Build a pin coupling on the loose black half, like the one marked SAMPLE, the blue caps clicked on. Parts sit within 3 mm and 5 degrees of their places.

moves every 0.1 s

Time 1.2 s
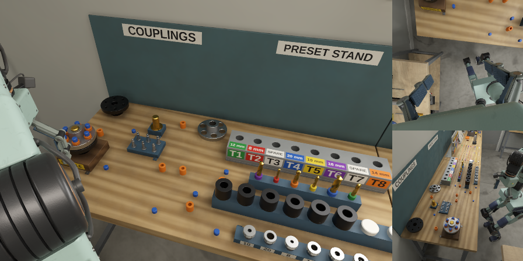C541 R405616354500600500600500509138e459557285

hold
R500498500
R500492500e500492500
R500485500e500483500
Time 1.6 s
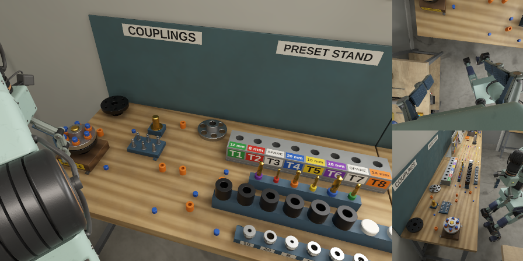C541 R405613354500600500600500509138e459555285

R500478500e500478500
R500474500e500479500
R500475500e500480500
R500479500e500480500
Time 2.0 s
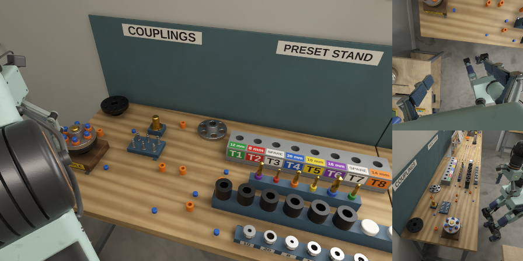C541 R405602354500600500600500509138e459546285

R500480500e500480500
R500481500e500480500
R500480500e500480500
R500480500e500480500
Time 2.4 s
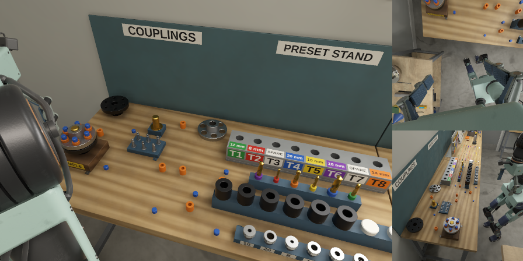C541 R405594354500600500600500509138e459537285

R500481500e500480500
R500485500e500480499
R500492500e501485499
hold
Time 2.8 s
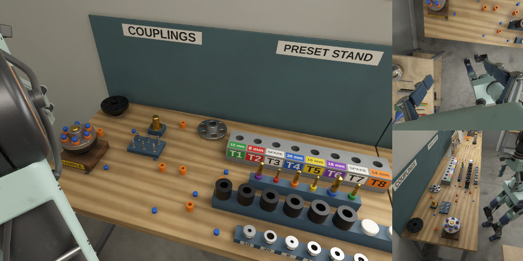C541 R405588354500600500600500509138e459529285

hold
R500500500
hold
hold
B501501499
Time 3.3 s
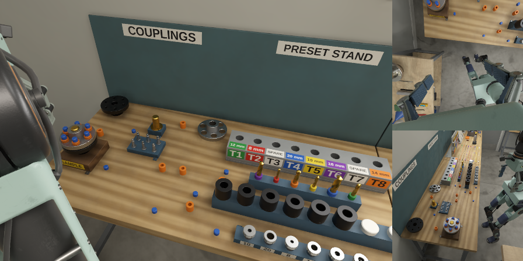C541 R405588354500600500600500509138e459529285

B505505496
B511510491
B516515486
B521519482
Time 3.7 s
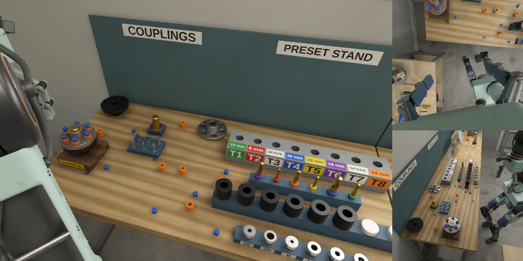C541 R403588361500600500600500506138e455529289

B525523479
B529527475
B532530473
B535532470
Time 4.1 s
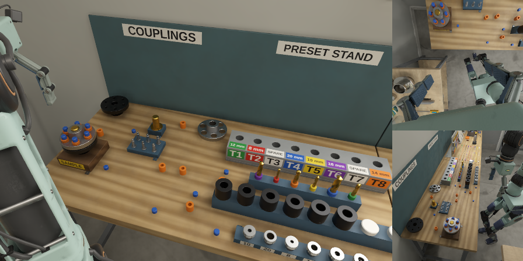C541 R397588378500600500600500498138e445529301

B538534468
B539535467
B539535467
B538535467
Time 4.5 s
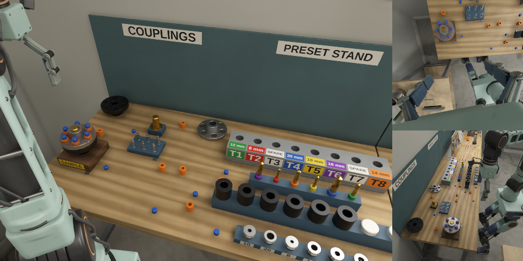C541 R392588401500600500599500488138e432529319

B538534468
B536532470
B534530472
B531528474
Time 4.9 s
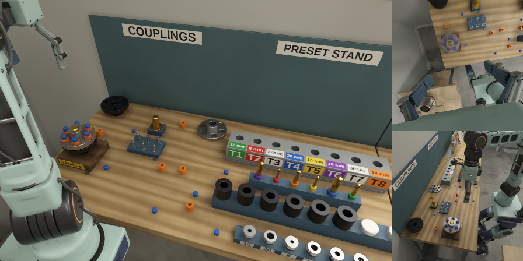C541 R390588422500600500598500479138e421529338

B526525477
B522521480
B517516485
B513512489
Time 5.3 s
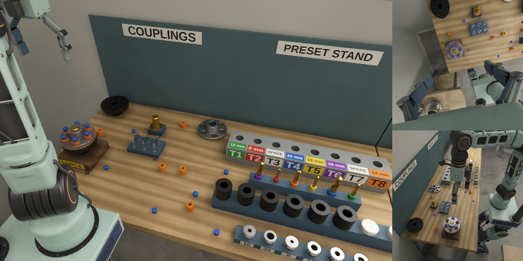C541 R389589434500600499596500474138e416529350

B508508493
hold
hold
hold
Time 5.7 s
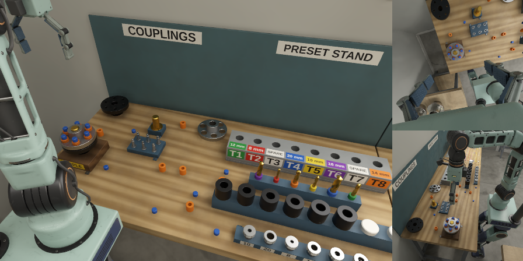C541 R389588436500600500596500473138e414529352

hold
hold
hold
R500501500
R501508501
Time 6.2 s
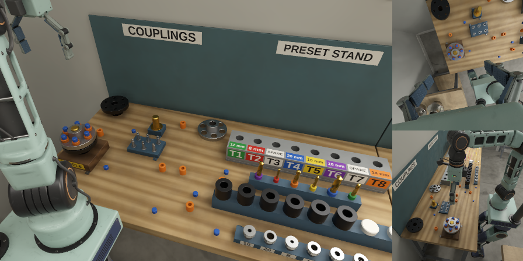C541 R389589436500600500596500473138e415529352

R502516503
R506527504501498500500
R511537505502495500500
R517543507502492499500
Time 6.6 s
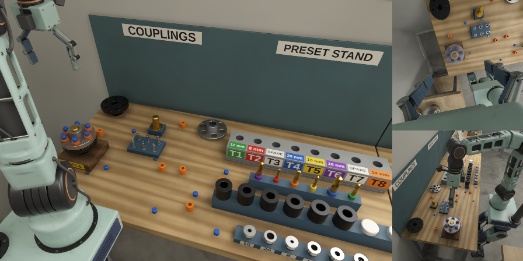C541 R392600438500600501597500476138e415529352

R521544510503489499460
R524544511503488500460
R526544510504489500460
R527543511504489499460
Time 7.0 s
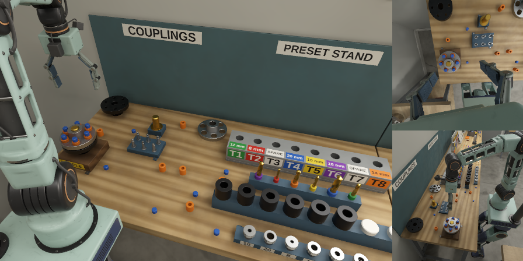C541 R402620442500600505600501493113e416529354

R527542512503489499460
R527541512503489500460
R529542512504489500460
R529541512504489500460
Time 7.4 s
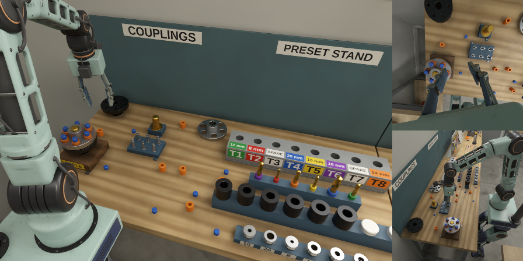C541 R414639447499600509599500510056e417531362

R528541512504489500472
R527541512503489500500
R528543511503488500500
R526543511504489501500
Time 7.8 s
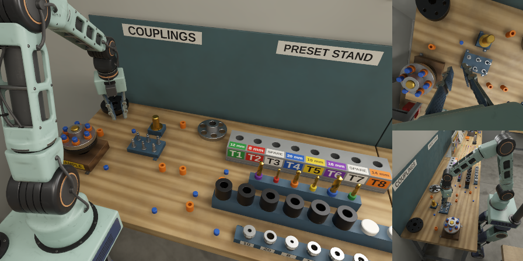C541 R427657453496599513596500528028e422535374

R525544510504489501500
R522542509503489501500
R518540507503489501500
R512535505503490501500
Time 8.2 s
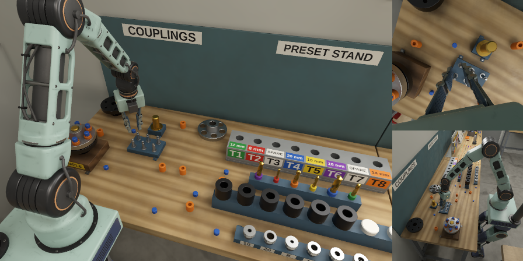C541 R436677457491598517590501543028e432543386

R507528503502493500500
R502520501502496500500
R500513500501499500500
hold
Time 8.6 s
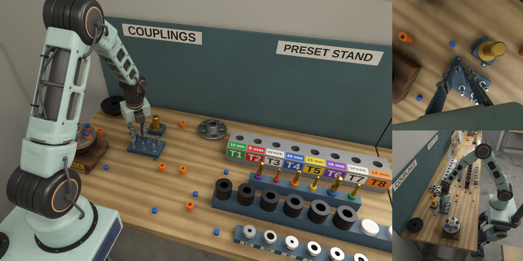C541 R438686457489598518587500550028e437548392

R500501500
hold
R500500500
hold
R499500500
R498499501500499500472
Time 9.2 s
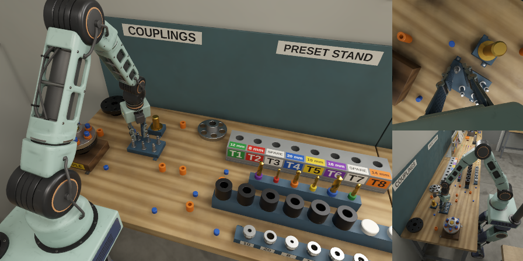C541 R438686458490598518587500549028e437548392

hold
hold
hold
hold
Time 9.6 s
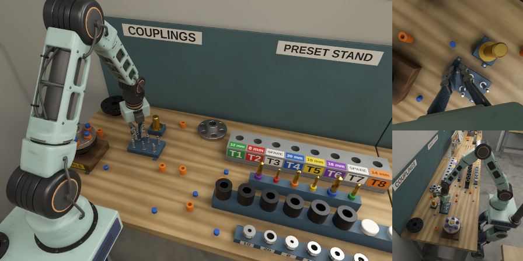C541 R438686458489598518587500550011e437548392

hold
R500499500
R500492500
R500484500500501501500
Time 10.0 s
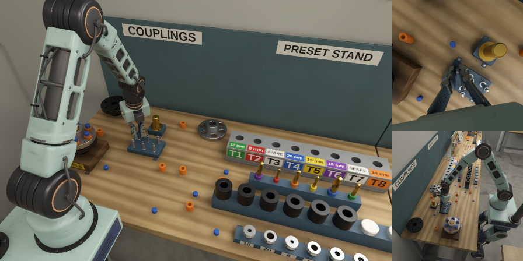C541 R438685458489598518587500550010e437547391

R499473502500502500500
R496465507500504500500
R487471521499506500500
R478483536499507500500
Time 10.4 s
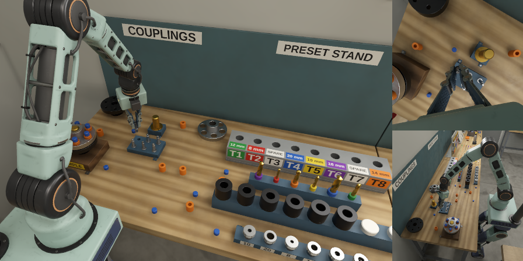C541 R435672462490598519589501545010e432543386

R474492544500508500500
R473494545501508500500
R473495545501508500500
R473497545501508500500
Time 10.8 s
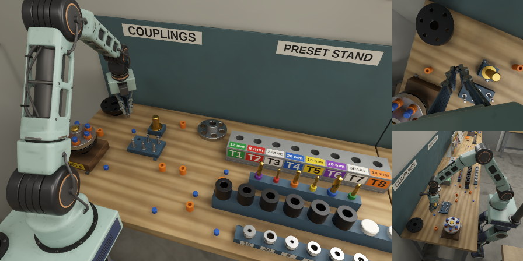C541 R424669481492598519594501534010e424549397

R473498546501508500500
R474498545501508500500
R474499544501508500500
R474500544501508500500
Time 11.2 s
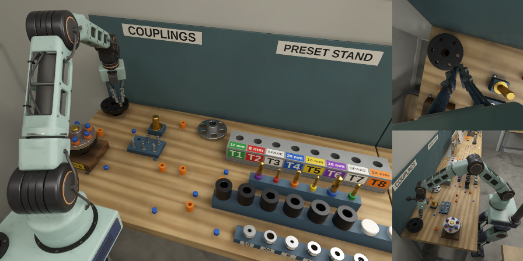C541 R412669501495598519598501522010e415561409

R475502542501508500500
R478503540501507500500
R482504534502506500500
R486504526502505501500
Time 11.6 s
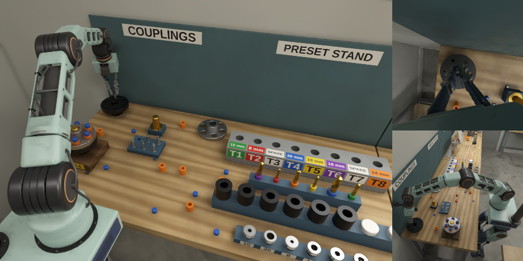C541 R403670516497598519599501512010e408579419

R490505517501503501500
R495505510
R498504504
hold
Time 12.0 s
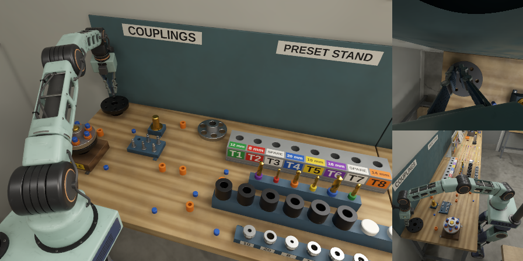C541 R399673523497598520600501508010e407587423

hold
hold
hold
R500500500
R499501500
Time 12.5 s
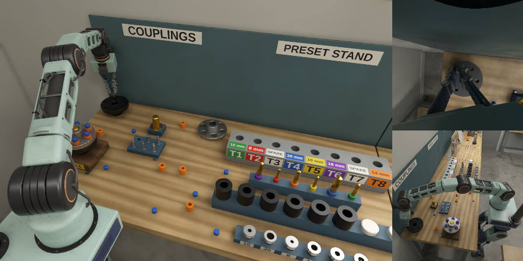C541 R399673523497598520600501508010e407587422

R499503500
R500505500
R500505500
R500505500
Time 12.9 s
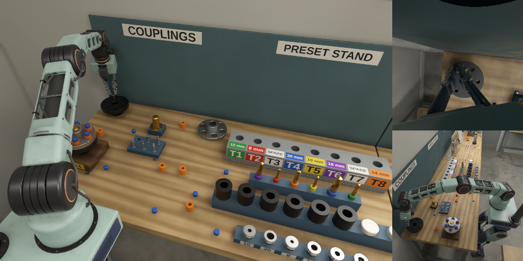C541 R398675523497598520600501508010e407588423

R500505500
R500505500
R500505500
R500505500
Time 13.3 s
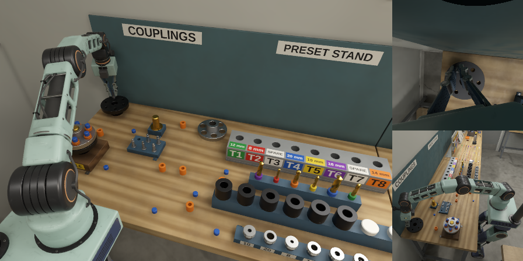C541 R398677523497598520600501508010e407588423

R500505500
R500504500
R500503500
hold
hold
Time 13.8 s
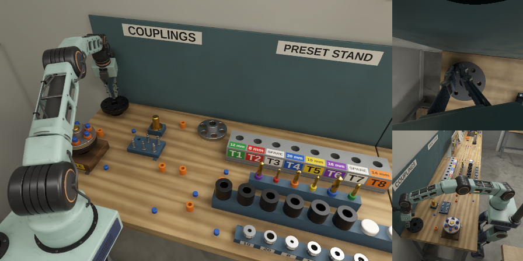C541 R398678522497598520600501508010e407589423

R500501500500500500513
hold
hold
hold
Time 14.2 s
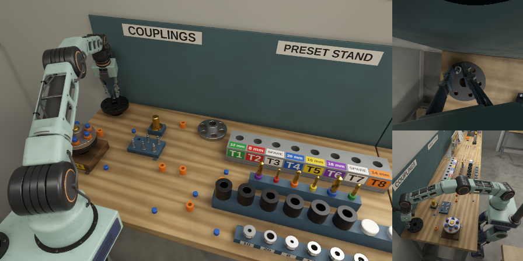C541 R398679523497598520600501508024e407589423

R500496500
R500489501
R501478500
R502468497499498500500
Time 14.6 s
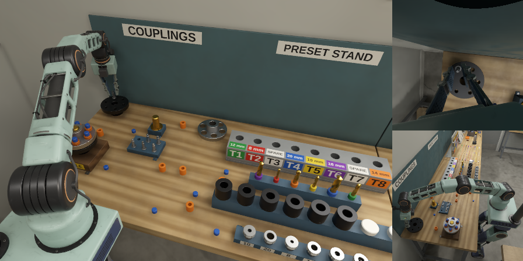C541 R399674523497598520600501508024e407587423

R506471487499496500500
R514486472499495500500
R519500459499495500504
R520505455499495500500e506457473
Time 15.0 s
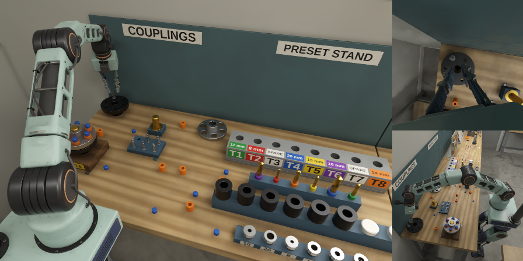C541 R404667512496598519599501515024e410571415

R520508453498494499500e507464475
R520510454498494499500
R522511454498495500500
R521511453498495500500
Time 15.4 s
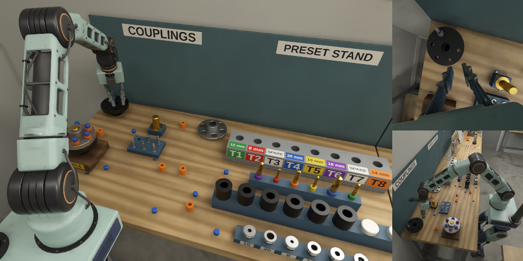C541 R413670491495598518597501523028e415556404

R521512455498494499500
R521513455498494499500
R521513455498494500500
R521514455498494500500
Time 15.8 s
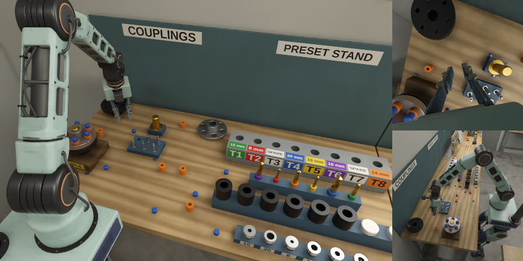C541 R423676472494599516595500532028e422548395

R520514456498495500500
R519514459498495499500
R517514464498495499500
R514513471498495500500
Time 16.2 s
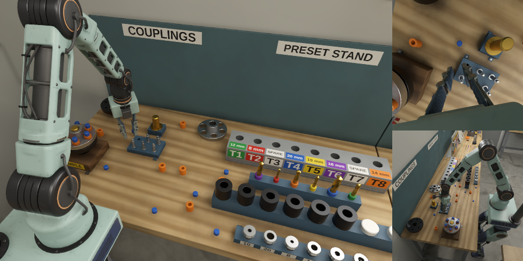C541 R431682454494599514592500540028e428544389

R510512479
R506510487499499499500
R503507493
hold
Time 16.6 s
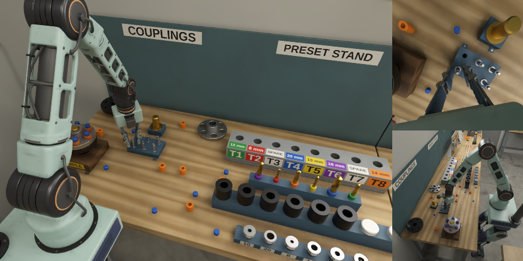C541 R434686447494599513591500542028e431544389

R500501499
hold
hold
hold
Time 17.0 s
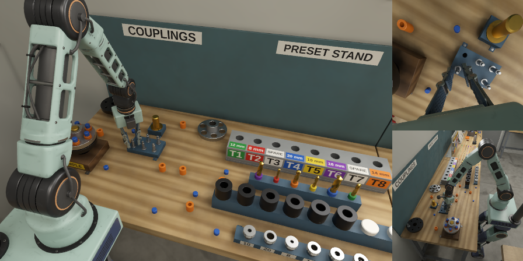C541 R434686447494599512591500542028e431544389

R500500500500500501472
hold
hold
hold
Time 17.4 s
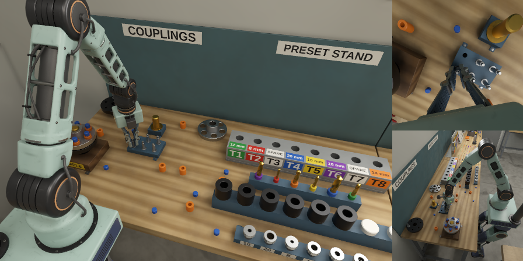C541 R434686447493599512591501542011e431545389

hold
hold
R501499500
R501492500
